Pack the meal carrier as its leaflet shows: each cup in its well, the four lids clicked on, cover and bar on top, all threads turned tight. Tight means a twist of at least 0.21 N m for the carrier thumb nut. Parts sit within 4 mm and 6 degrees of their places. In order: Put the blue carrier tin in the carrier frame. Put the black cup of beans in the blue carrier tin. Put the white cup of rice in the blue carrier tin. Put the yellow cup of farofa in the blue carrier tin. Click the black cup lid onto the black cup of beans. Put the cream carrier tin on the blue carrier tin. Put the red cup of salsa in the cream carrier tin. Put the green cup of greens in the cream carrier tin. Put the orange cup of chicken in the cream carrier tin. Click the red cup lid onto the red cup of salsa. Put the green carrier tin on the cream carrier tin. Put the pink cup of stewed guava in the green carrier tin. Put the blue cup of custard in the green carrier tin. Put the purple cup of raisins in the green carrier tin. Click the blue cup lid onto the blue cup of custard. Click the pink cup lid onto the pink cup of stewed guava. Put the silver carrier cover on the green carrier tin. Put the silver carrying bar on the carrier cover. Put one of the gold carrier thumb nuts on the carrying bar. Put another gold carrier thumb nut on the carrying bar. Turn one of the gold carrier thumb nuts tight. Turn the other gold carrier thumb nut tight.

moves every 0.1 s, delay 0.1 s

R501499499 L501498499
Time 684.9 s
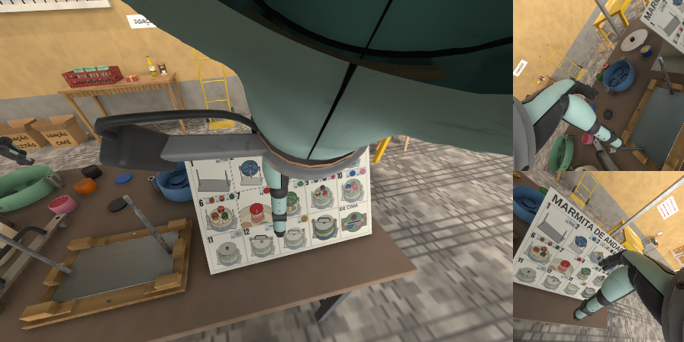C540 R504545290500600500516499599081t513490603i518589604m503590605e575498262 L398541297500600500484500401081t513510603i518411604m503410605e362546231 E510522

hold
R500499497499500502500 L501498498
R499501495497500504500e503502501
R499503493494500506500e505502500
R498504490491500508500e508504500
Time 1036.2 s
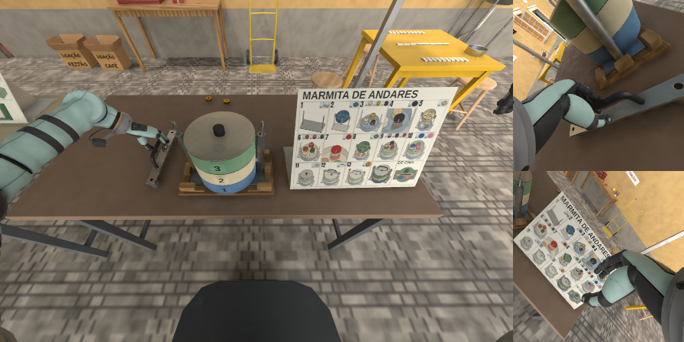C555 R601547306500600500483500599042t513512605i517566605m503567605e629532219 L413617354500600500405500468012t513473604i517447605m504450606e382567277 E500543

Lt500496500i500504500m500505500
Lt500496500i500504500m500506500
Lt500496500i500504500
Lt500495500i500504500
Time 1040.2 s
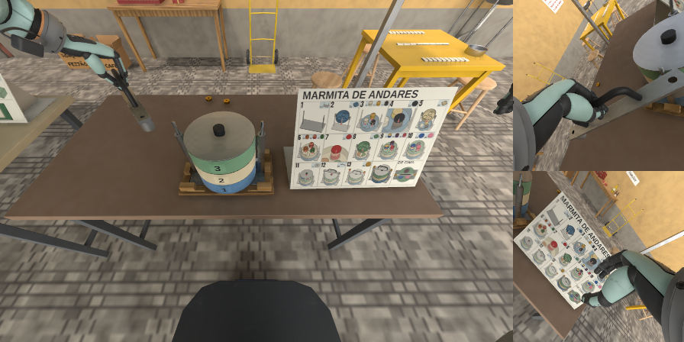C555 R601547306500600500483500599042t513512605i517566605m503567605e629532219 L417559353500600500444500417000t512458602i518459604m504462604e377538270 E500543

L527473497500484500500
L531477496500484500500
L536482496500483500500
L540487496500483500500
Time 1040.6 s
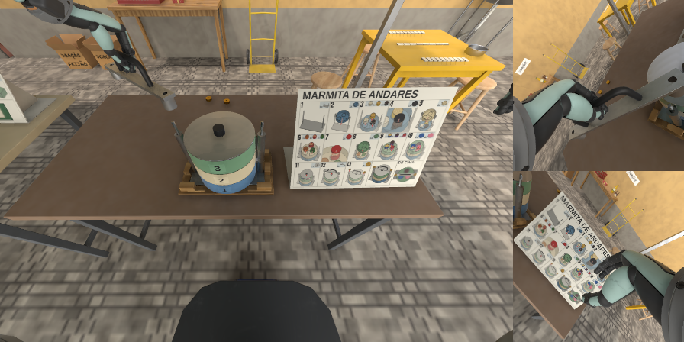C555 R601547306500600500483500599042t513512605i517566605m503567605e629532219 L430549352500600500466500406000t512458602i518459604m504462604e380531273 E500543

L543491496500484500500
L545495495501484499500
L546498495501483499500
L544499495500483500500
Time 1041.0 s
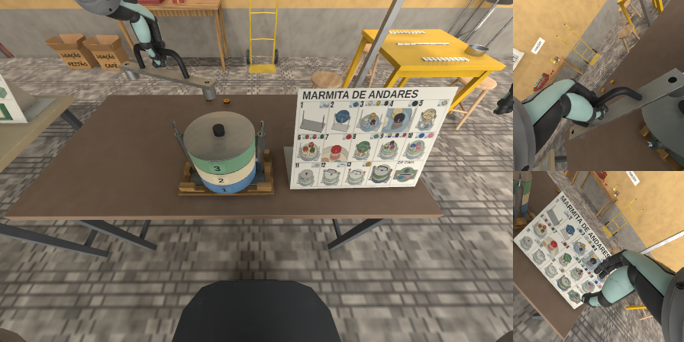C555 R601547306500600500483500599042t513512605i517566605m503567605e629532219 L449546351500600500491500400000t512458602i518459604m504462604e389525281 E500543

L540501496500484500500
L536502496500484499500
L533504496500485499500m501511493
L530506496501487500500t505480488
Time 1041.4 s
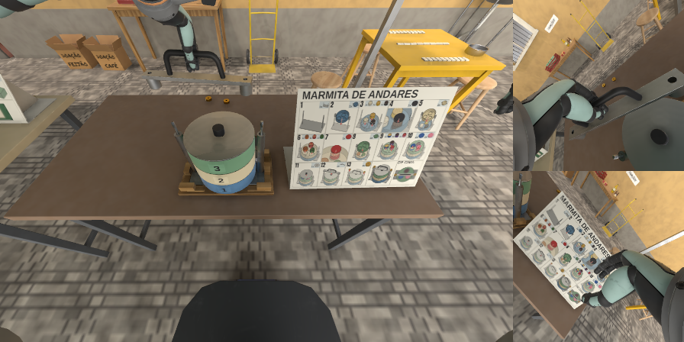C555 R601547306500600500483500599042t513512605i517566605m503567605e629532219 L466548350500600500516500401000t512458602i518459604m504462604e404518289 E500543

L526510497501489500500
L520512497500492500500
L511510498500495499500
L504507498500497499500
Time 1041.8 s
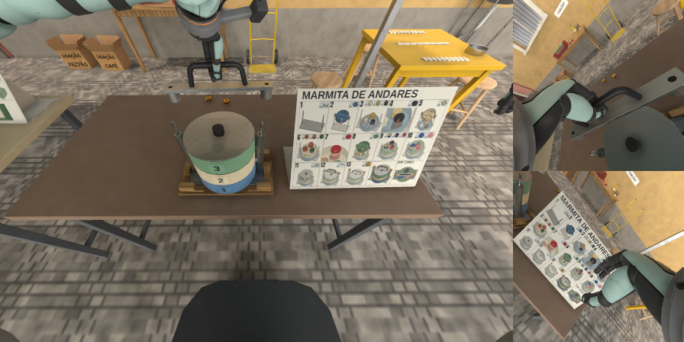C555 R601547306500600500483500599042t513512605i517566605m503567605e628532219 L477553349500600500531500405000t512458602i518459604m504463604e416515293 E500543

L500504498500498500500
hold
Lm501511492
hold
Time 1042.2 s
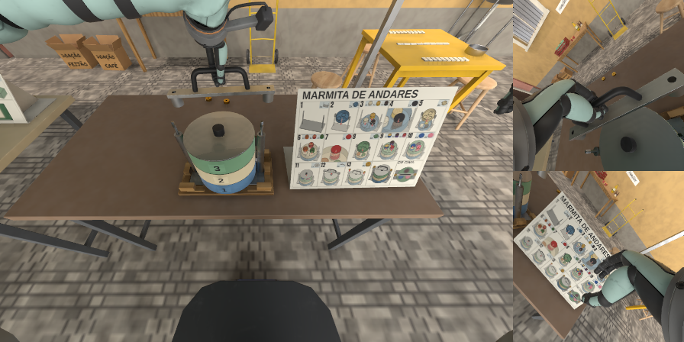C555 R601547306500600500483500599042t513512605i517566605m503567605e629532219 L478555349500600500533500406000t512458602i518459604m504463604e418515294 E500543

Lt504480489
hold
L498498499
L497499499
